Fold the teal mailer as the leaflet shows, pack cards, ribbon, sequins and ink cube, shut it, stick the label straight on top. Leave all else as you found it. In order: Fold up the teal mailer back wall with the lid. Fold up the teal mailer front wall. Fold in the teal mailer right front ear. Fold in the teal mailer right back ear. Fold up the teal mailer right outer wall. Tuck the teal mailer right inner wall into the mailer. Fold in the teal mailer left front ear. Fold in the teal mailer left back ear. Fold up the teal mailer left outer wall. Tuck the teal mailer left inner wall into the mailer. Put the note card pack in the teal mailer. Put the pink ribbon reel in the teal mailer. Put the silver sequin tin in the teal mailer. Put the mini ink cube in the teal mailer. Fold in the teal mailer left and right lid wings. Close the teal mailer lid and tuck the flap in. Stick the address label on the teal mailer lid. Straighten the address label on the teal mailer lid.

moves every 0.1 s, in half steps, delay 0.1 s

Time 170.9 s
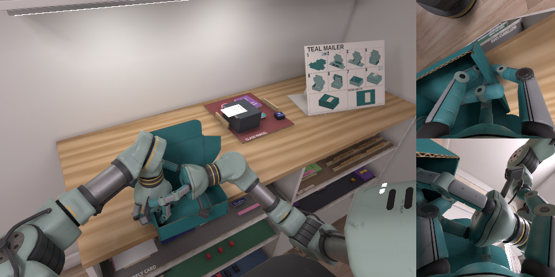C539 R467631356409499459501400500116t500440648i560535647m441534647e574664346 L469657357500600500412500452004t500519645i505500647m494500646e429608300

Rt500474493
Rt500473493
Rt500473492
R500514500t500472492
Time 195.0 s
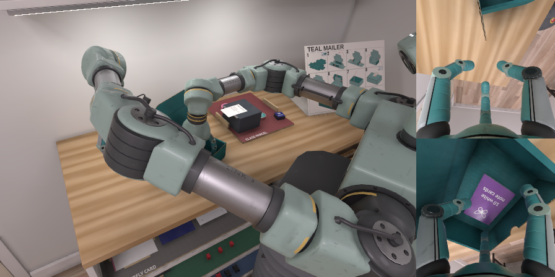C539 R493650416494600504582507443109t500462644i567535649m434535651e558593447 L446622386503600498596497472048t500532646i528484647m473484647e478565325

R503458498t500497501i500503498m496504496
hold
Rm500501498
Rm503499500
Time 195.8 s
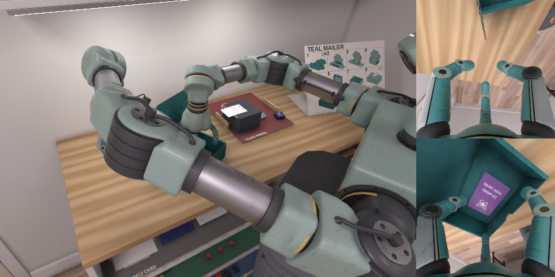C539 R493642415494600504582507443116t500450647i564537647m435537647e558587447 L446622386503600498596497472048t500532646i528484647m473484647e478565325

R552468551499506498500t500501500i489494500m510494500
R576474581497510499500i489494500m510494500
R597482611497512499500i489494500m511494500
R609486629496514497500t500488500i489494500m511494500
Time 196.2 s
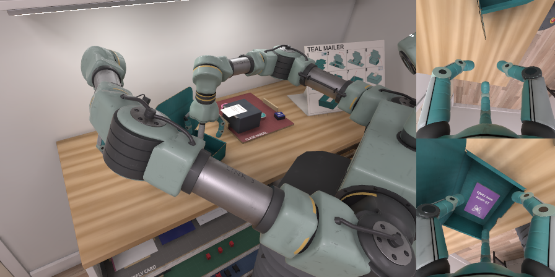C539 R501638424495600504580506440096t500449647i550529646m448530647e564584453 L446622386503600498596497472048t500532646i528484647m473484647e478565325

R607486642498514497500i495497500m510494500
R597486652498514497500t500502500i493496500m507496500
R574486660498514497500t500505500i497498500m502499500
R552486670498512497500t500513500m502499500
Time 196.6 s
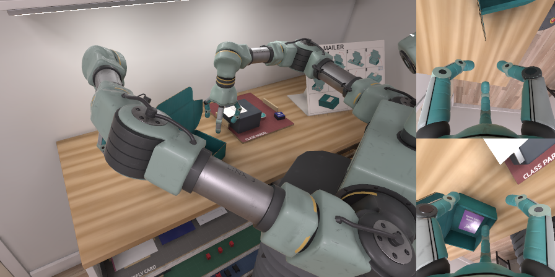C539 R516636446496600503575505434085t500443647i541524646m459523647e583583466 L446622387503600498596497472048t500532646i528484647m473484647e478565325

R535486676498512497500t500506500i493495499m508495499
R525484679499510498500t500514499i481489496m520489496
R522484678499510498500t500503500i501501500m499501500
R521486676501510497500t500501500i507504501
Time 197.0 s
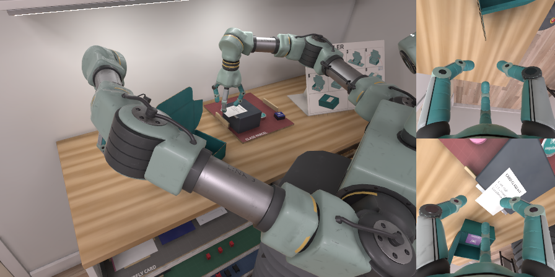C539 R522634474498600501571502430058t500456646i530517645m471517645e594581470 L446622387503600498596497472048t500532646i528484647m473484647e478565325

R519492664502510499500
R516502647502508499500
R513522609502506499500
R510544570
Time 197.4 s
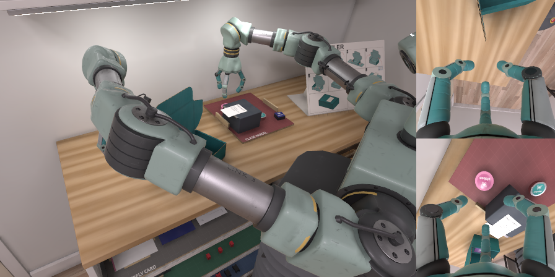C539 R525634500499600500567501426075t500455647i539523646m461523646e590579468 L446622387503600498596497472048t500532646i528484647m473484647e478565325

R505546534
hold
hold
hold
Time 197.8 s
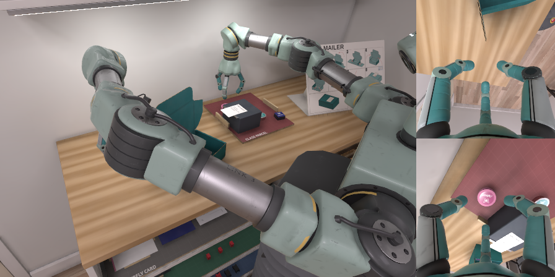C539 R525640507499600500567501425075t500455647i540523646m461523646e585583466 L446622387503600498596497472048t500532646i528484647m473484647e478565325

hold
R503498496
hold
R503510496500506500500
R503528494500512500500
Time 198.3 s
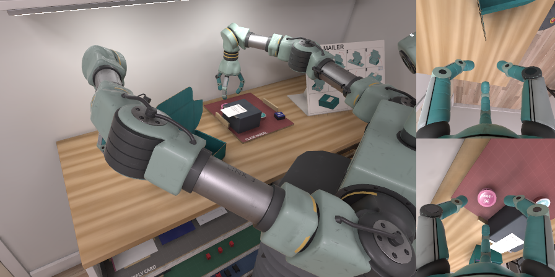C539 R525641507499600501567501425075t500455647i540523646m461523646e585584466 L446622387503600498596497472048t500532646i528484647m473484647e478565325

R504550491500522500500
R504566491499528498500
R504568491499526498500
R503562494499518498500
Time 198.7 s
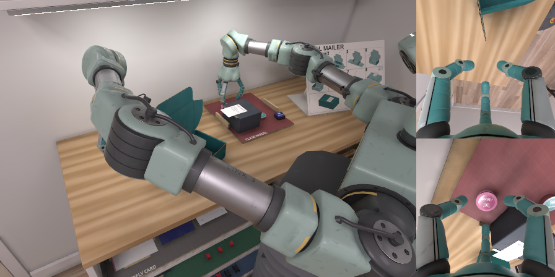C539 R525649506500600500558500418075t500455647i540523646m461523646e586587467 L446622387503600498596497472048t500532646i528484647m473484647e478565325

R503548494500510500500
R502538495
R503526494
hold
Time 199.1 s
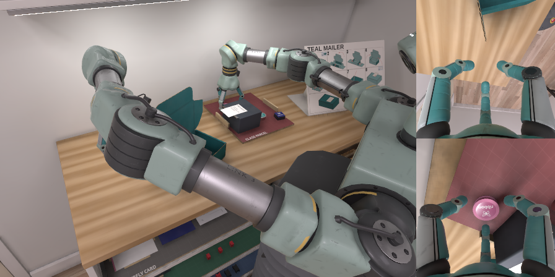C539 R525657506500600500553500415075t500455647i540523646m461523646e585593467 L446622387503600498596497472048t500532646i528484647m473484647e478565325

hold
hold
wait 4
R503496494
hold
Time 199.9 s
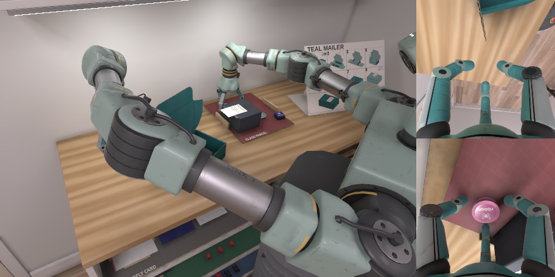C539 R526658506500600500553500415075t500455647i540523646m461523646e586594467 L446622387503600498596497472048t500532646i528484647m473484647e477565325

hold
hold
Rt500502500i499499500m501499500
Rt500510500i491495500m509495500
Rt500512500i490494500m510494500
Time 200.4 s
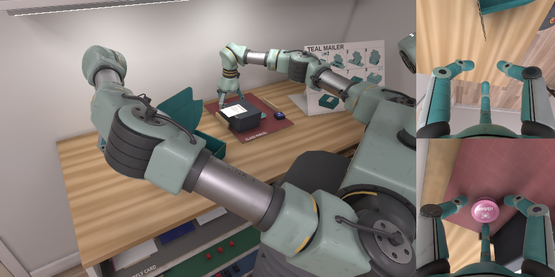C539 R526658505500600500553500415075t500455647i540523646m461523646e586594467 L446622387503600498596497472048t500532646i528484647m473484647e477565325

Rt500512500i490494500m510494500
Rt500512500i490494500m510494500
Rt500511500i490494500m510494500
Rt500501500i496498500m503498500
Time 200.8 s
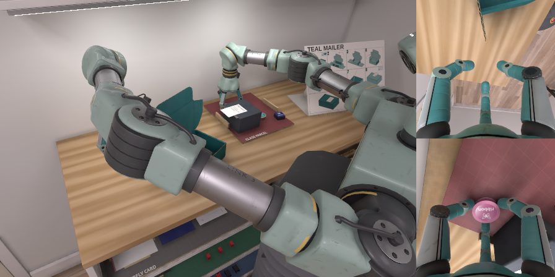C539 R526658505500600500553500415050t500468647i529517646m471517646e586594467 L446622387503600498596497472048t500532646i528484647m473484647e478565325

Rt500504498i493497497m506496497
Rt500509496i487493494m513493494
Rt500513494i484491492m517492492
Rt500512495m516492493
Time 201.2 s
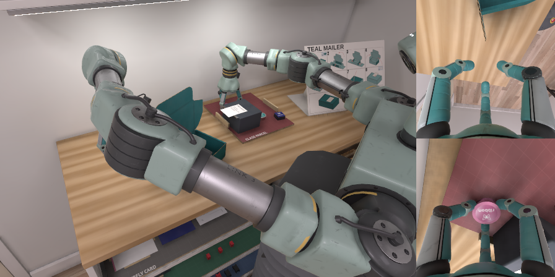C539 R526658505500600500553500415042t500472647i526515646m474514646e586594467 L446622387503600498596497472048t500532646i528484647m473484647e478565325

hold
hold
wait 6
R503484496
R503468496
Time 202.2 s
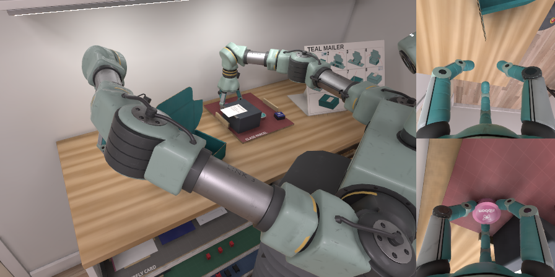C539 R526658505500600500553500415041t500473646i526515646m475514646e586594467 L446622387503600498596497472048t500532646i528484647m473484647e478565325

R503440496
R503416496
R501402497
R502400495
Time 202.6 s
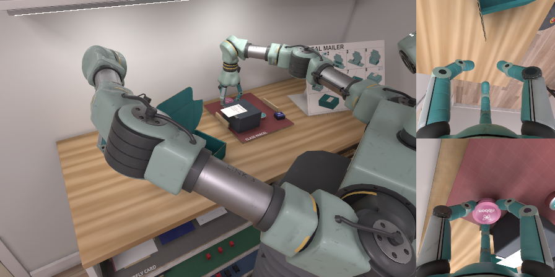C539 R526652505500600500553500415041t500473646i526515646m475514646e586590468 L446622387503600498596497472048t500532646i528484647m473484647e477565325

R502422495
Ri484492494m516493494
hold
hold
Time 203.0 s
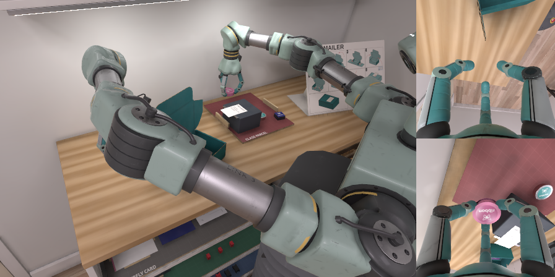C539 R526638505500600500553500415041t500473646i526515646m475515646e586582467 L446622387503600498596497472048t500532646i528484647m473484647e478565325

hold
R502474483500504500500e495498496
R499454466500508500500
R496456429500516500500
R493472394500524500500
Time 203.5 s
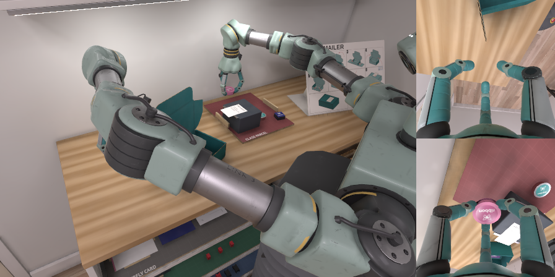C539 R525637505500600500552500415041t500473646i526515646m475515646e586581467 L446622387503600498596497472048t500532646i528484647m473484647e478565325

R489492362500532500500
R488504339500536500500
R485510327498540501500
R484512321498542501500
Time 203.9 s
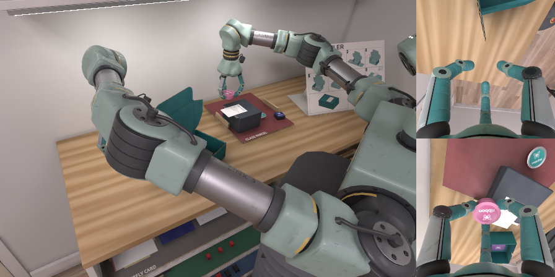C539 R524633486500600501538501408041t500473646i526515646m475515646e592581469 L446622387503600498596497472048t500532646i528484647m473484647e478565325

R480510318498544501500
R474510319497544499500
R458508328497544499500
R439510339497546499500t500510496
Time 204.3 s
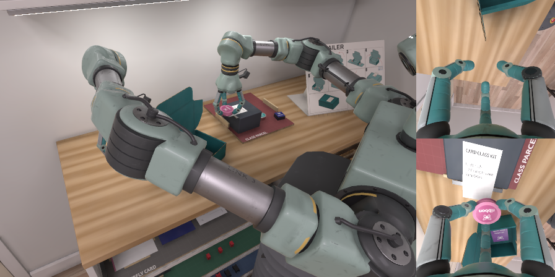C539 R521635458500600501516501401041t500473646i526515646m475515646e590584469 L446622387503600498596497472048t500532646i528484647m473484647e478565325

R418508351500548500500e385530439
R404508361500548500500e373526422
R394506369498548501500e374524410
R392506373498546501500e373520397
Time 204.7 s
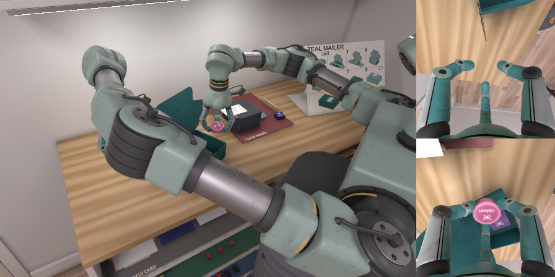C539 R509637434500600501491501400041t500473646i526515646m475515646e574588460 L446622387503600498596497472048t500532646i528484647m473484647e478565325

R394512376498546501500
R398522383501544502500
R419548410501534502500
R446574445501522502500
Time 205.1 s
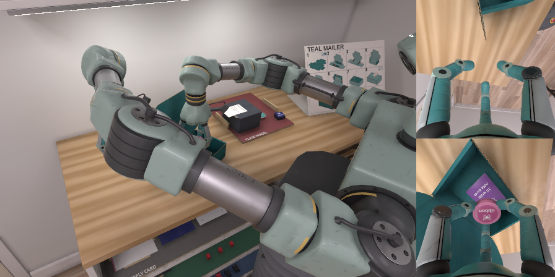C539 R492639415501600500466500406041t500473646i526515646m475515646e555591444 L446622386503600498596497472048t500532646i528484647m473484647e478565325

R476586477
R493580495
R500562500t500509497i483493493m516493493
R503546501
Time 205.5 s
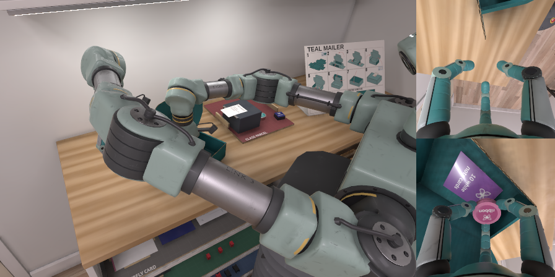C539 R485651408501600500457501410041t500473646i526515646m475515646e549599436 L446622386503600498596497472048t500532646i528484647m473484647e478565325

R502528499
hold
R503504501
hold
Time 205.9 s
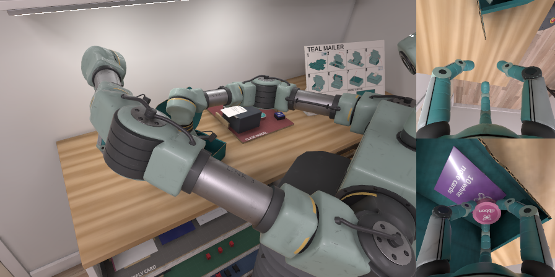C539 R485657408500600500457500410041t500473646i526515646m475515646e549603436 L446622386503600498596497472048t500532646i528484647m473484647e478565325

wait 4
R504498503
hold
hold
hold
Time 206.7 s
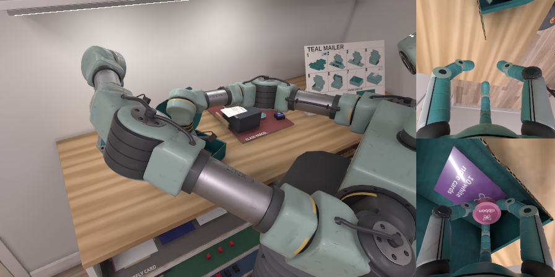C539 R485658408500600500457500410041t500473646i526515646m475515646e549603436 L446622386503600498596497472048t500532646i528484647m473484647e478565325

R503496501t500508497i485493494m515494494
Rt500504499i493497498m507497498
Rt500499500i501500500m499500500
Rt500498500i501501500m499501500
Rt500497500i502501500m498501500
Rt500496500i503502500m497502500
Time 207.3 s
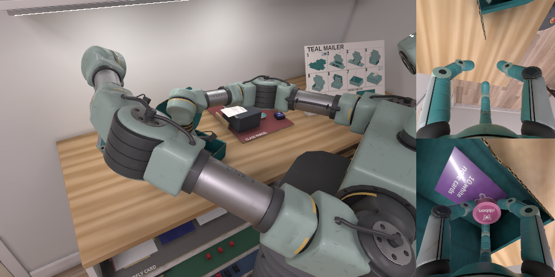C539 R485658408500600500457500410046t500471646i528516646m473516646e549603436 L446622386503600498596497472048t500532646i528484647m473484647e478565325

Rt500492500i506504500m493504500
Rt500493500m495503500
Rt500495500i503502500
hold
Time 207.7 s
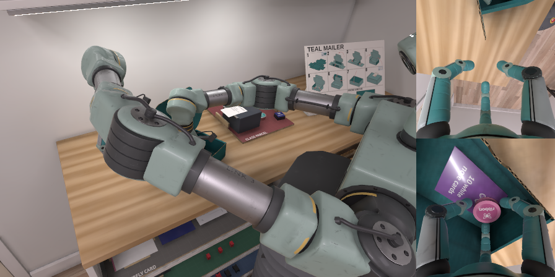C539 R485657408500600500457500410059t500463646i533519646m467519646e549603436 L446622386503600498596497472048t500532646i528484647m473484647e478565325

hold
Rt500499500
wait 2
R504476500
R504450500
R506416499
R514398504500496500500
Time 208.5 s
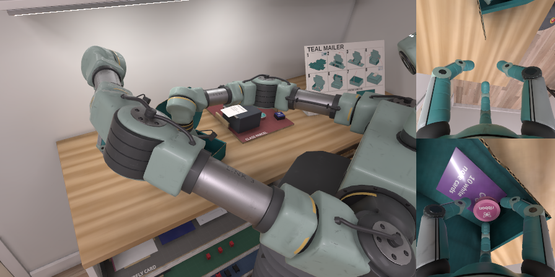C539 R485655408500600500457500410061t500461646i533519646m467519646e549602436 L446622386503600498596497472048t500532646i528484647m473484647e478565325

R538404531500482500500
R569422565500464500500
R599448598500448500500
R617468618500436500500e610480610
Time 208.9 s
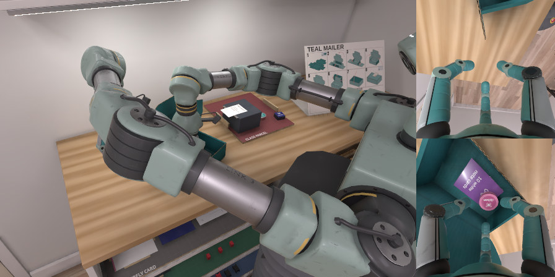C539 R489641411500600501464501407061t500461646i533519646m467519646e552592441 L446622386503600498596497472048t500532646i528484647m473484647e478565325

R625480629499430498500
R628486630499428498500
R628486630499428498500
R628486630500430500500
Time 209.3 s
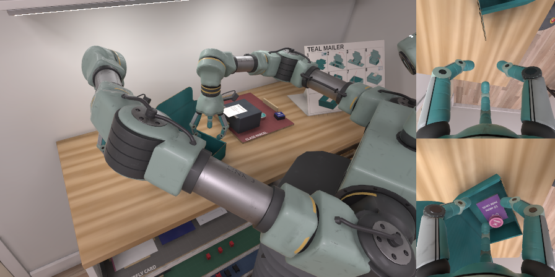C539 R507637431500600500499500400061t500461646i533519646m467519646e571588459 L446622387503600498596497472048t500532646i528484647m473484647e478565325

R628486630502430499500
R628486630502428499500
R628486630501428497500
R626486631499428498500
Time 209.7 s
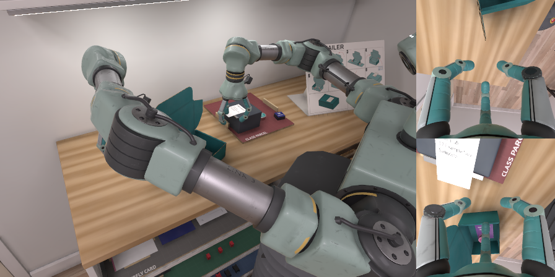C539 R524635449499600500532500405061t500461646i533519646m467519646e595584470 L446622387503600498596497472048t500532646i528484647m473484647e478565325

R626488631499428498500
R625488629500428500500
R620496623502432499500
R610508610502438499500
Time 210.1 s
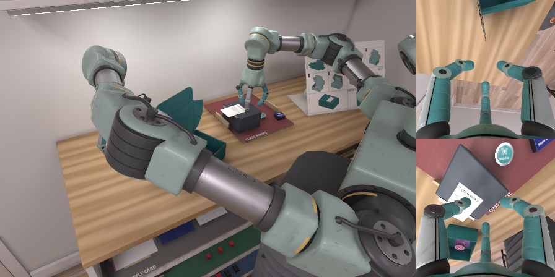C539 R544634470500600500566500425061t500461646i533519646m467519646e617581475 L446622387503600498596497472048t500532646i528484647m473484647e478565325

R582530580502454499500
R551548549502470499500
R523542521
hold
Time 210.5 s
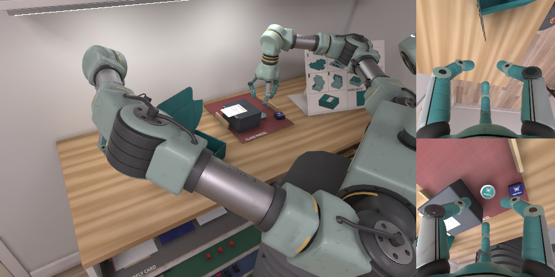C539 R561637488500600500587500450061t500461646i533519646m467519646e631582475 L446622387503600498596497472048t500532646i528484647m473484647e478565325

R502508499500498500500
R501500497
hold
hold
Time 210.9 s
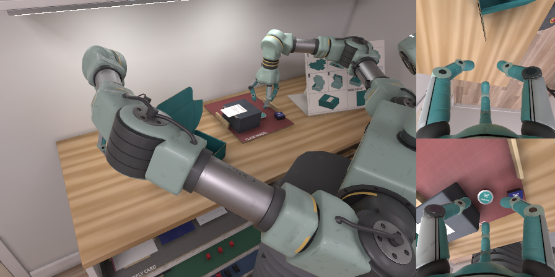C539 R562641489500600500588500453061t500461646i533519646m467519646e631584475 L446622387503600498596497472048t500532646i528484647m473484647e478565325

R501514497
R500532496
R502556495
R502566495
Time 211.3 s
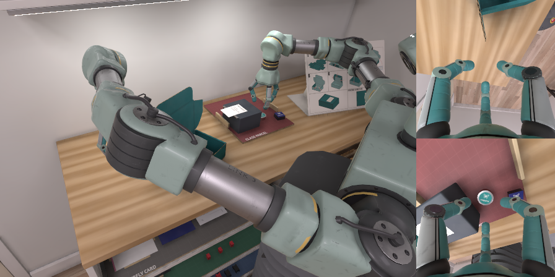C539 R562643489500600500588500453061t500461646i533519646m467519646e631585475 L446622387503600498596497472048t500532646i528484647m473484647e478565325

R503566496
R501556497
R501544497
R501534497
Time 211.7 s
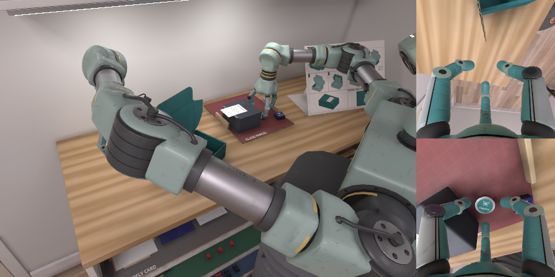C539 R562652489500600500588500453061t500461646i533519646m467519646e631590475 L446622387503600498596497472048t500532646i528484647m473484647e478565325

R501522497
hold
R501502497
hold
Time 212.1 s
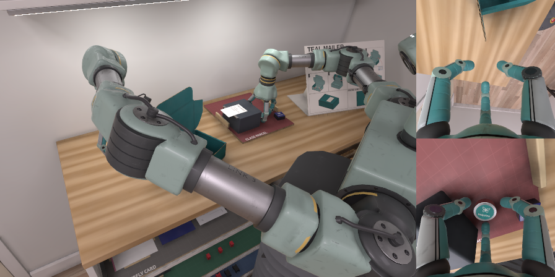C539 R562658489500600500588500453061t500461646i533519646m467519646e631592475 L446622387503600498596497472048t500532646i528484647m473484647e478565325

hold
hold
hold
R499496494
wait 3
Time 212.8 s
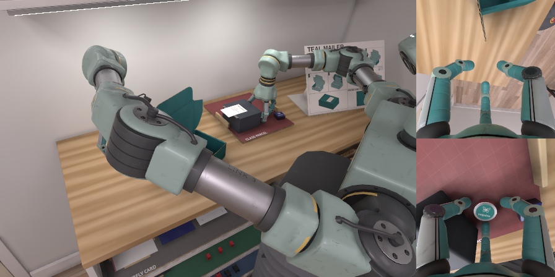C539 R562658488500600500588500452061t500461646i533519646m467519646e631592475 L446622387503600498596497472048t500532646i528484647m473484647e478565325

hold
Rt500503500i497498500m503498500
Rt500511500i490494500m510494500
Ri490494500
Rt500511500i490494500m510494500
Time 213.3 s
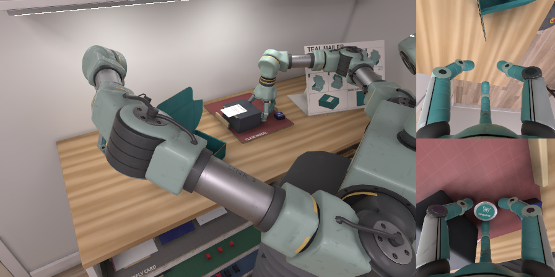C539 R562658488500600500588500453048t500468646i528516647m472516646e631592475 L446622387503600498596497472048t500532646i528484647m473484647e478565325

Rt500511500i490494500m510494500
Rt500501500i497498499m502499499
Rt500505497i490494495m508495496
Rt500511494i484491491m515491492
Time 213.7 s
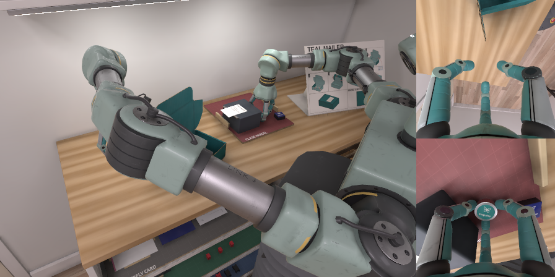C539 R562658488500600500588500453039t500473648i524514648m476514648e631592475 L446622387503600498596497472048t500532646i528484647m473484647e478565325

Rt500513495i484491492
Rt500512495
Rt500508497i490494496m510495496
hold
Rt500509497i488492495m512494495
Rt500510496i487491494m514493494
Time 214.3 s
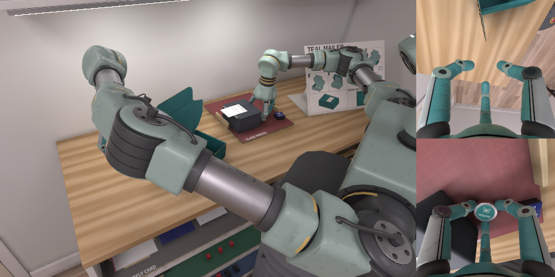C539 R562658488500600500588500453038t500473646i523514646m477513646e631592475 L446622387503600498596497472048t500532646i528484647m473484647e478565325

Rt500512496i485490493m516493493
Ri485491493
R501494497m515492493
R501480497
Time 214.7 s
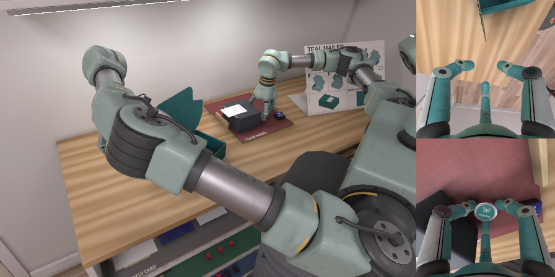C539 R562658488500600500588500453038t500473646i524513646m477513646e631592475 L446622387503600498596497472048t500532646i528484647m473484647e478565325

R501460497
R501432497
R501410497
R501400497
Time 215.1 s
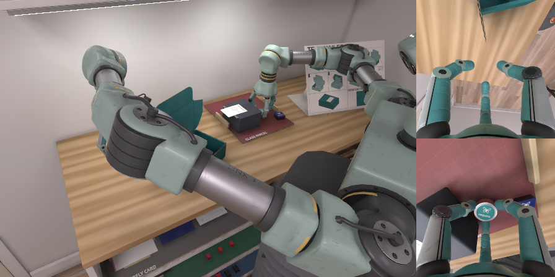C539 R562652488500600500588500452038t500473646i524513646m477513646e632590475 L446622387503600498596497472048t500532646i528484647m473484647e478565325

R501406497
R499432498
hold
hold
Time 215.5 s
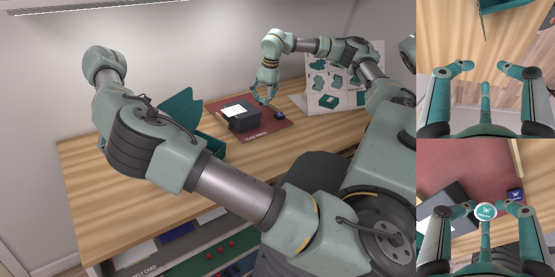C539 R562639488500600500588500453038t500473646i524513646m477513646e632584475 L446622387503600498596497472048t500532646i528484647m473484647e478565325

R501494497
hold
hold
R493474488500504500500
R480454477500508500500
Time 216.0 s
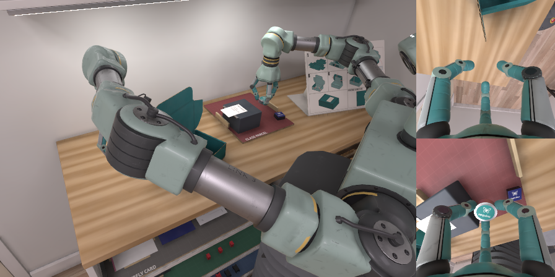C539 R562638488500600500588500453038t500473646i524513646m477513646e631583475 L446622387503600498596497472048t500532646i528484647m473484647e478565325

R450456448500518500500
R424474421500528500500
R401494397500536500500
R391504387500540500500
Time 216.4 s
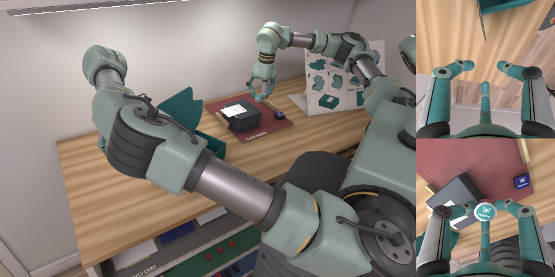C539 R554633481500600500583500444038t500473646i524513646m477513646e626581475 L446622387503600498596497472048t500532646i528484647m473484647e478565325

R386508383500542500500
R385510381500542500500
R385510381500542500500
R385510381500542500500
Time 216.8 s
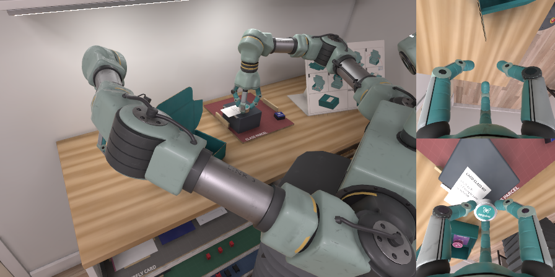C539 R536634463500600500568500427038t500473646i524513646m477513646e608582474 L446622387503600498596497472048t500532646i528484647m473484647e478565325

R385510381501544502500
R385510381501544502500
R386510383501544502500
R387512385498542501500
